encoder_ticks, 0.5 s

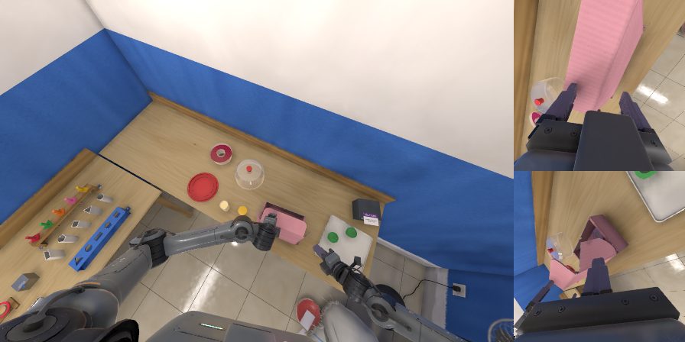R joints 1 71 -76 115 15 -17 -48, 261 -252 213, 50 40 -77, -60 -48 -64, 0. L joints 19 19 -70 103 -32 -74 11, 322 -39 237, 33 -15 -93, -94 4 -34, 81. Torso joints 736. Base. Head 10 66. Camera 219 10 1046, 40 7 -91, 18 -98 0
2060,2853,1184,3351,2224,1859,1500,0,2261,2267,1252,3218,1681,1208,2170,81,736,0,0,2048,2163,2798

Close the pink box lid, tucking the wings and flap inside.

2060,2855,1184,3353,2224,1858,1500,0,2068,2468,1430,3379,1797,1482,2334,76,735,0,0,2048,2163,2798
